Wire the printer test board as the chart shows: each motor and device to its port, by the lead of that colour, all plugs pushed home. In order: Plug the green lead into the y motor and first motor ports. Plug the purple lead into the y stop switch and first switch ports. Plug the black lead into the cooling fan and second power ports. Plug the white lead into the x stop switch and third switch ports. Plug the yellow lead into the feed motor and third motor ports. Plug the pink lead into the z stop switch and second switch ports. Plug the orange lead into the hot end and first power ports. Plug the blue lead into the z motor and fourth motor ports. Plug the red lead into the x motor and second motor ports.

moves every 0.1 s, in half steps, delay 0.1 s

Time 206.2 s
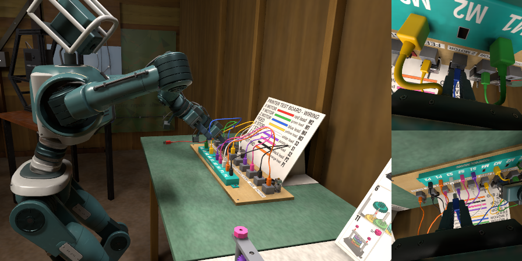C515 R511576522569571518475500597013e483513441 L538602580570569519475499597013e446535612

L505526502497500508500
L505526502497500508500
L507518502498500507500e505500492
L505516502498500507500e508496488
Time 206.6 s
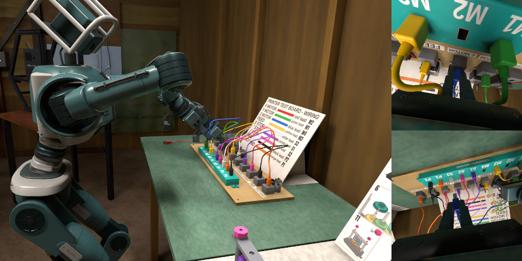C515 R511576522569571518475500597013e483514441 L538604580568571518475500597013e446535612

L503510501500500500500
L498502501502500493500
L498500501
L500500500501500497500
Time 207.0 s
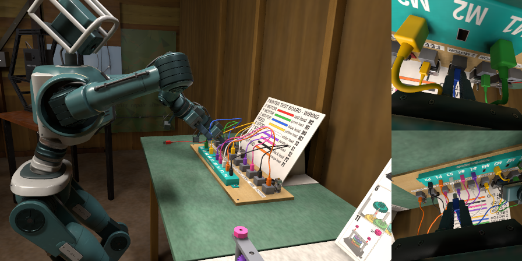C515 R512577522568571518475500597013e483514441 L538604580569570518475500597013e446534612

hold
hold
hold
L500500500500500500513
hold
